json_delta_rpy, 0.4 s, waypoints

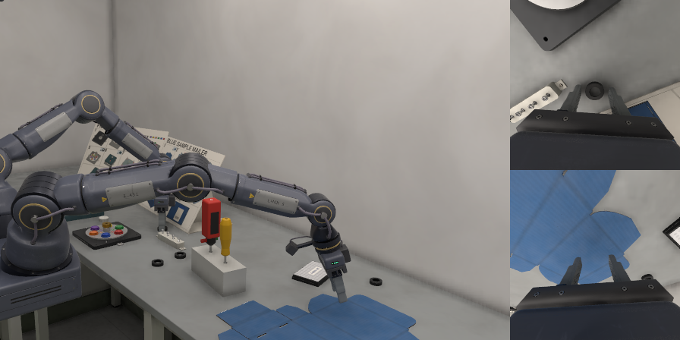R 623 -622 61, 24 -18 -95, 60 80 0, 51. L 593 141 16, 0 1 -100, 59 81 1, 51. Base. Camera -340 -1339 651, 66 71 -24, 74 -67 4

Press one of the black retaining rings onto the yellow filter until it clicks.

{"right": {"position": {"x": 0.1, "y": -0.1, "z": 0.0}}, "left": {"position": {"x": -0.1, "y": -0.2, "z": 0.1}, "rotation": {"roll": -0.1, "pitch": 0.0, "yaw": 0.0}, "grip": 0.23}, "base": {"forward": 0.1, "left": 0.1, "turn_left": 0.0}}
